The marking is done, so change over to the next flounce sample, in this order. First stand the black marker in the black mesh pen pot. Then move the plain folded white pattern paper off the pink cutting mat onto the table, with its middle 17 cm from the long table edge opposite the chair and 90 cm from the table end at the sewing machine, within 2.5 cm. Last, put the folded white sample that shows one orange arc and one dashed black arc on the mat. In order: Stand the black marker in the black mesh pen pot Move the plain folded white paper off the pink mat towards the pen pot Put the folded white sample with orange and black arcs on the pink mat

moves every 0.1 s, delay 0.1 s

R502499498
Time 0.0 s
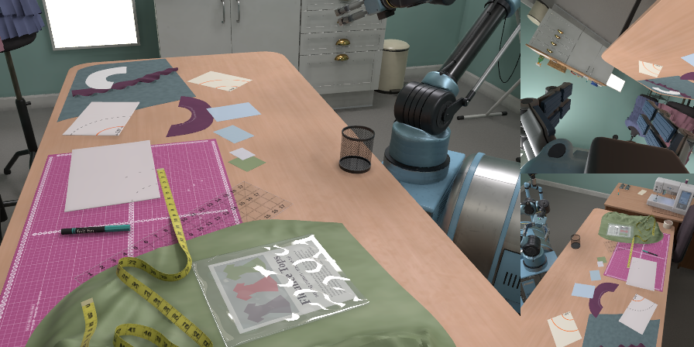C530 R575573622463537585414522453120

R497501491499499500500
R491503483499497500495
R482506473498495500500
R473509463497493500496
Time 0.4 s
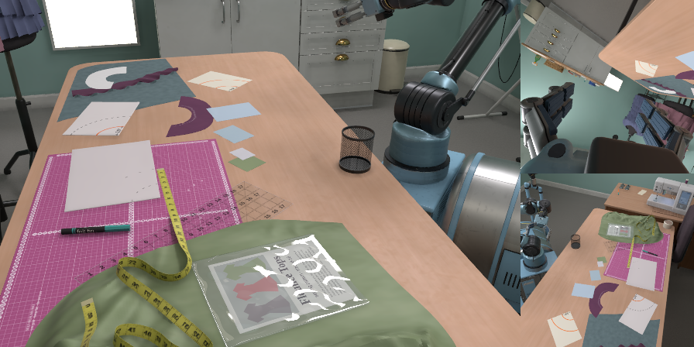C530 R569575614458538582417521448113

R467511456496492500500
R466511454496492499496
R465511454496491499500
R465511455495491499496
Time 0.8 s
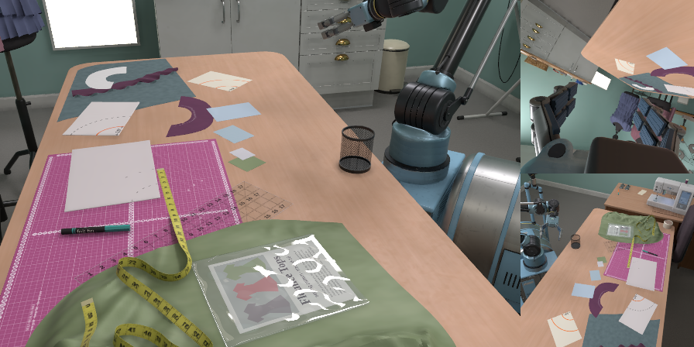C530 R553580596449542575424519438106

R465511455495491499500
R465511454495491499496
R465511454495491499500
R466511455495491498497
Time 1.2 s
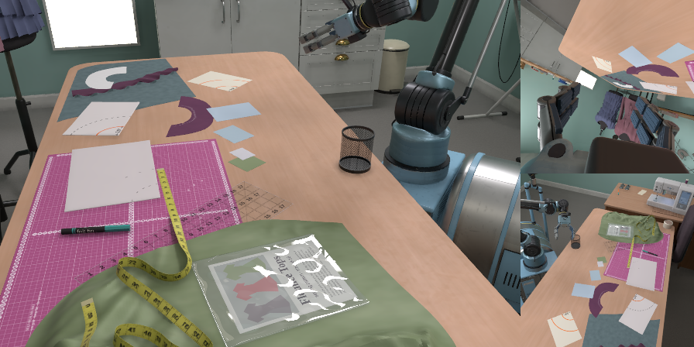C530 R540584579443547567431516430100

R466511455496491498500
R465511455496491499496
R464511455496490499500
R465511455496490498496
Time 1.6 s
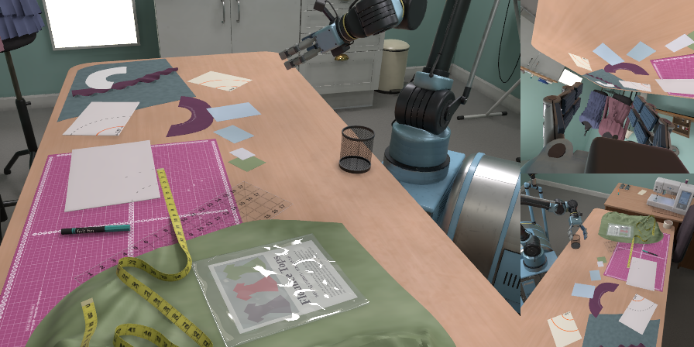C530 R524589561436551557441514421093

R465511455496491498500
R465511455496491498497
R465510455495491498500
R465510455496491497496
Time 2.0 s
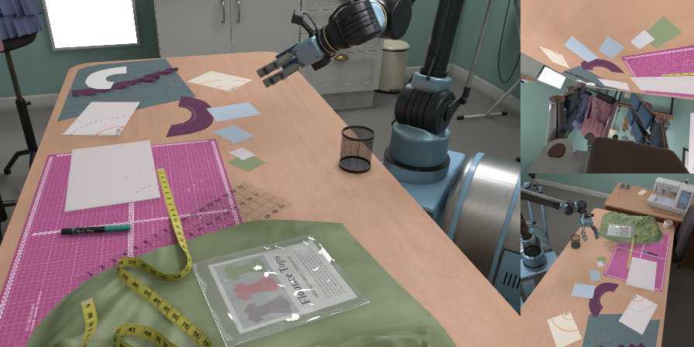C530 R509594542431556546451511413086

R465511455496491497500
R465511455496491498497
R465511456496491498500
R465511456497491498496
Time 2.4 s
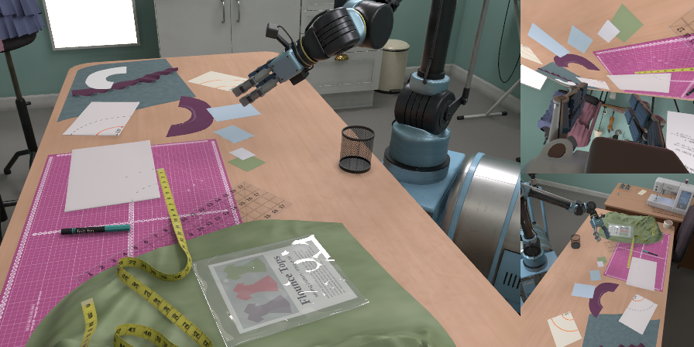C530 R493599524428561535462508408080

R465512456497491497500
R466513456497491497496
R466514456497491497500
R466515456497491497497
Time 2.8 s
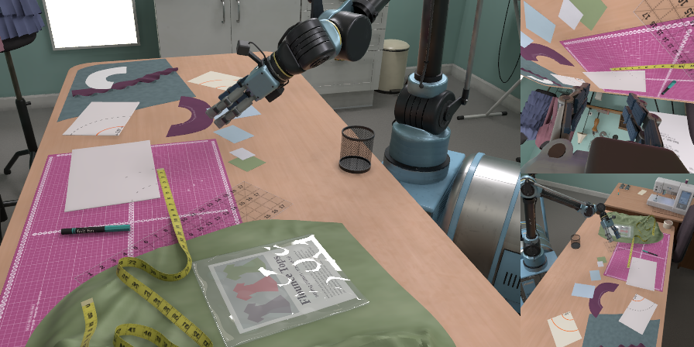C530 R476606503428565522476506403069

R465516456497491497500
R466517457497491497496
R466518457497491497500
R467518458498492497497
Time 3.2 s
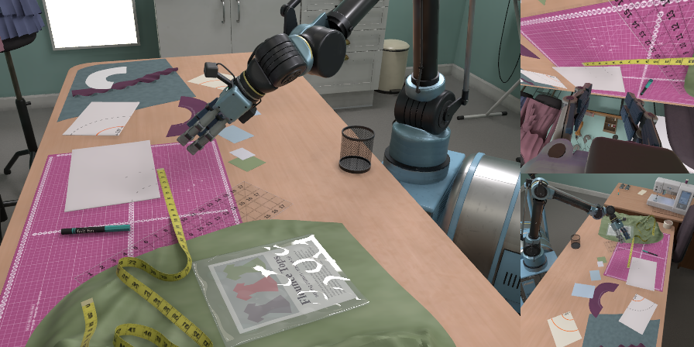C530 R463613488429569512486504401064

R467519458498492497500
R467520458498491497497
R467521459498491497500
R467521459498492497500
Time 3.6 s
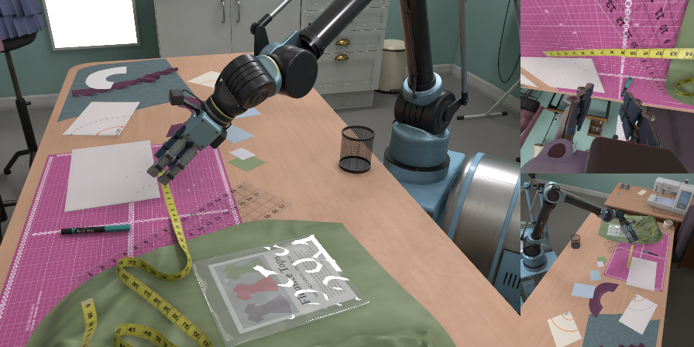C530 R449622470431573503498502400058

R472518465498493497500
R480513474499494498500
R489506485499496499500
R495502493499498500497
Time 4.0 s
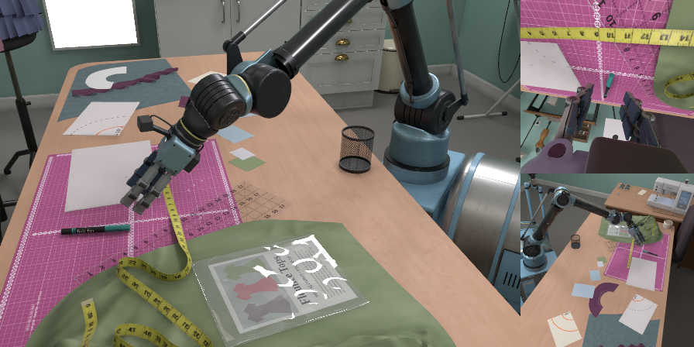C530 R439628459434575497506500400058

hold
R500499499500500500500
hold
hold
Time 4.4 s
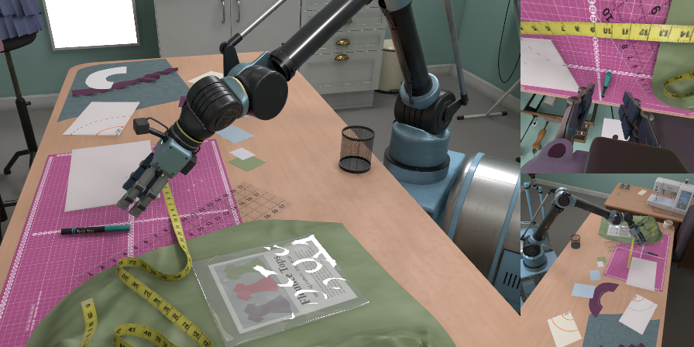C530 R439628458434575496506500400055

hold
hold
hold
hold
